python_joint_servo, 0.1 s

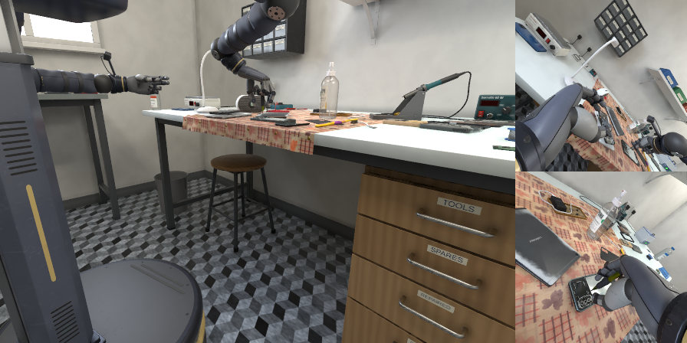R joints 64 27 -92 92 30 -106 128, 549 -187 819, 9 -13 -99, 49 -86 15, 23, tips 14 28 125, 24 66 125, 6 66 125, -10 40 66, -22 39 59. L joints -17 26 7 103 120 -36 -3, 471 230 904, 29 -96 0, -96 -29 0, 35, tips 15 -22 124, 24 -72 125, 6 -72 125, -10 -40 66, -22 -39 59. Torso joints 704. Base. Camera -283 -670 856, 82 49 -29, 52 -86 0
right.servo_j([1.117, 0.465, -1.614, 1.614, 0.518, -1.855, 2.235])
right.gripper.move(0.023)
right.move_thumb(0.014, 0.028, 0.125)
right.move_index(0.024, 0.066, 0.125)
right.move_middle(0.006, 0.066, 0.125)
right.move_ring(-0.010, 0.040, 0.066)
right.move_little(-0.022, 0.039, 0.059)
left.servo_j([-0.289, 0.463, 0.122, 1.800, 2.091, -0.634, -0.054])
left.gripper.move(0.035)
left.move_thumb(0.015, -0.022, 0.124)
left.move_index(0.024, -0.072, 0.125)
left.move_middle(0.006, -0.072, 0.125)
left.move_ring(-0.010, -0.040, 0.066)
left.move_little(-0.022, -0.039, 0.059)
torso.move(0.704)
base.move(0.000, 0.000, 0.000)

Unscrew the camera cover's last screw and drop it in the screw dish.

right.servo_j([1.115, 0.464, -1.616, 1.610, 0.517, -1.851, 2.234])
right.move_thumb(0.015, 0.028, 0.125)
right.move_ring(-0.010, 0.040, 0.065)
right.move_little(-0.021, 0.039, 0.058)
left.servo_j([-0.288, 0.463, 0.120, 1.799, 2.090, -0.633, -0.053])
left.move_thumb(0.016, -0.022, 0.124)
left.move_index(0.024, -0.071, 0.125)
left.move_little(-0.021, -0.039, 0.059)
